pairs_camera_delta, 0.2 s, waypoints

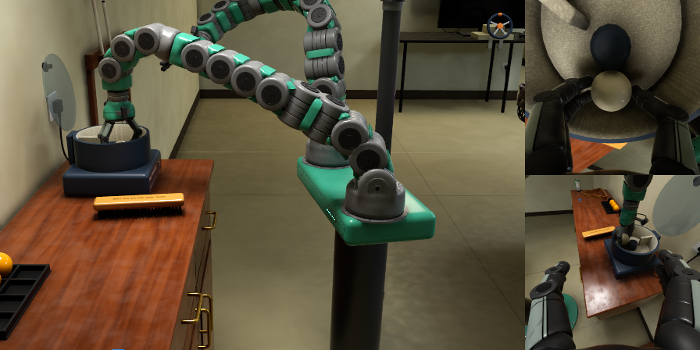R -254 -345 2052, -30 70 -64, -95 -21 22, 125, tips 0 -72 146, 12 71 147, -12 71 147. L -416 -77 1866, -1 94 34, 81 -19 56, 50, tips 0 33 145, 12 -34 146, -12 -34 146. Camera 693, 0 -94 -34

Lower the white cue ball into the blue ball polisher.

R: position x=-89 y=-20 z=-24 rotation rx=+2.6 ry=+2.8 rz=+1.5 grip=-30 thumb thumb_x=+0 thumb_y=+14 thumb_z=+0 index index_x=+0 index_y=-19 index_z=+0 middle middle_x=+0 middle_y=-19 middle_z=+0 | L: position x=+0 y=+0 z=+1 rotation rx=+0.0 ry=+0.0 rz=+0.2 grip=+6 thumb thumb_x=+0 thumb_y=+4 thumb_z=+0 index index_x=+0 index_y=-2 index_z=+0 middle middle_x=+0 middle_y=-2 middle_z=+0
